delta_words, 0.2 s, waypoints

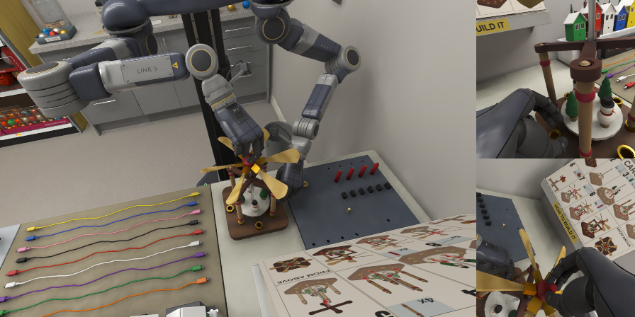R -15 435 386, -4 100 -8, 71 -2 -70, 7, tips 16 35 124, 23 58 125, 6 57 126, -11 44 55, -22 42 51. L 58 662 407, -50 85 -17, -3 18 98, 22, tips 15 -29 124, 24 -66 125, 6 -65 125, -10 -41 66, -21 -39 60. Base. Camera 708, -7 76 65, 100 9 0

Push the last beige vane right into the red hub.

R right 0 tipaway 0 close 7t501513496i498492497m500495498r500500500l500500500 L down 1 tipaway 0 open 1t500500500i500499500m500500500r500500500l501500499 B500500500
